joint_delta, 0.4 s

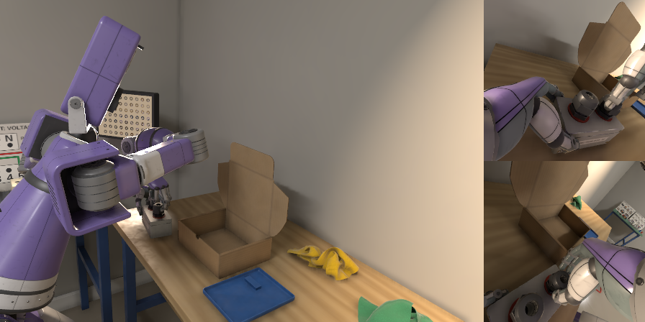R joints 125 -12 -100 97 -82 114 3, 347 81 107, 0 0 -100, 26 -96 0, 40, tips 16 19 125, 24 74 125, 6 75 126, -10 40 66. L joints 3 65 1 123 112 -34 4, 365 168 46, -17 -82 -54, -98 21 0, 70, tips 15 -5 124, 23 -90 125, 6 -90 125, -10 -43 55. Torso joints 413. Base. Camera -155 -968 626, 61 74 -29, 78 -62 6

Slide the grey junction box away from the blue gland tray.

R521549501675313456225478t500503499i500492500m500493500r500500500 L498502505502501500501486t502468496i499515500m499516497r500500500 T498 B500500500
